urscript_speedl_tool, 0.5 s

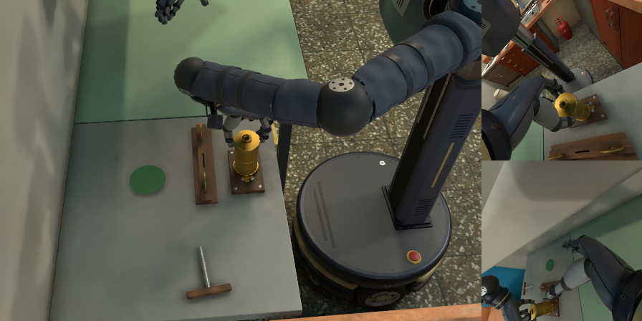R -127 804 1088, 3 29 -96, -92 38 8, 96, tips 15 -12 123, 21 106 124, 4 106 125, -13 107 122, -28 104 102. L 24 936 806, 1 100 1, -97 1 -26, 50, tips 18 -13 124, 24 -80 126, 5 -77 125, -10 -43 56, -22 -42 51. Camera 1057, 1 78 62, 100 -1 0

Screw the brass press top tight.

speedl(in_tool([0.000, 0.000, 0.000, 0.00, 0.00, 0.00]), a=5) # right
rq_move(0) # right
set_thumb([0.000, 0.000, 0.000]) # right
set_index([0.000, 0.000, 0.000]) # right
set_middle([0.000, 0.000, 0.000]) # right
set_ring([0.000, 0.000, 0.000]) # right
set_little([0.000, 0.000, 0.000]) # right
speedl(in_tool([0.004, 0.000, -0.002, 0.00, 0.01, 0.09]), a=5) # left
rq_move(109) # left
set_thumb([0.018, 0.069, 0.016]) # left
set_index([0.002, -0.040, 0.005]) # left
set_middle([-0.004, -0.034, 0.009]) # left
set_ring([0.000, 0.000, 0.000]) # left
set_little([0.000, 0.000, 0.000]) # left
